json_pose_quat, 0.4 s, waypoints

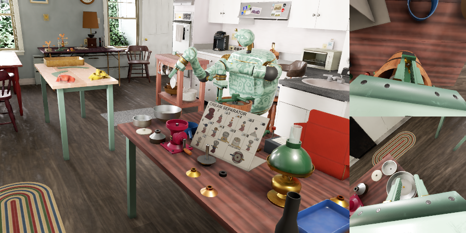R 698 -139 315, 56 -32 -77, -50 -86 -1, 34. L 536 213 224, 1 0 -100, -20 -98 0, 15. Base. Camera 1724 1621 709, -49 -81 -32, -86 51 4
{"right": {"position": [0.698, -0.139, 0.315], "rotation": [0.085, 0.907, -0.247, 0.329], "gripper": 0.034}, "left": {"position": [0.536, 0.213, 0.224], "rotation": [0.002, -0.995, 0.101, -0.004], "gripper": 0.015}, "base": [0.000, 0.000, 0.000]}

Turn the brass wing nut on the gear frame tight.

{"right": {"position": [0.698, -0.140, 0.315]}, "left": {"rotation": [0.005, -0.875, 0.485, -0.004], "gripper": 0.000}}
